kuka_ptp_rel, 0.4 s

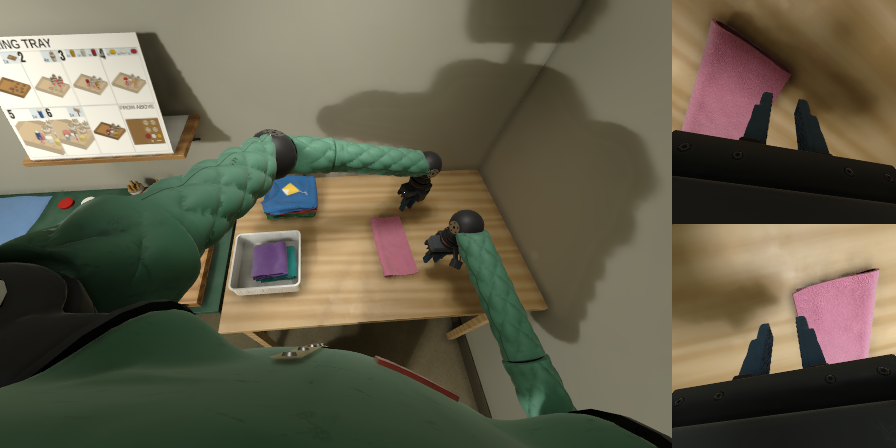R joints 5 25 -21 110 35 -102 10, 586 -214 865, -6 16 -98, -34 93 17, 27. L joints 65 8 -96 67 71 -80 -76, 788 -110 870, -9 11 -99, 64 -76 -14, 27. Torso joints 931. Base. Camera 134 12 1677, 53 13 -84, 23 -97 0

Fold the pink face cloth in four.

R: PTP_REL {A1 2.66, A2 1.08, A3 -0.45, A4 -1.16, A5 -1.39, A6 -1.19, A7 -0.35}
L: PTP_REL {A1 -1.11, A2 2.68, A3 2.59, A4 2.79, A5 -0.64, A6 0.14, A7 13.50}
L: GRIP(29.6)
